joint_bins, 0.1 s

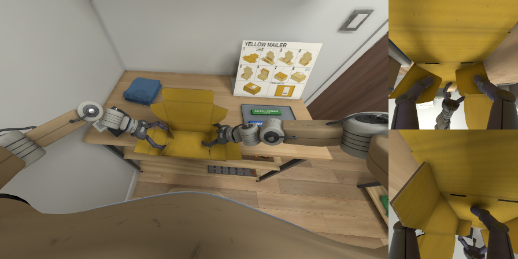R joints 67 27 -112 92 -9 -17 -34, 426 -29 27, 35 63 -69, -94 26 -24, 68, tips 0 -43 146, 0 42 147. L joints 38 46 -53 88 -57 7 -63, 383 175 44, 10 -72 -68, 99 11 4, 79, tips 0 49 146, 0 -47 147. Torso joints 546. Base. Head 5 57. Camera 87 6 601, 53 5 -84, 8 -100 0

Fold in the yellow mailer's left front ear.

128 128 128 128 128 128 128 140 128 128 128 128 128 128 125 130 130 129 134 125 126 194 128 126 128 128 128 128 128 128 128 128 128 128
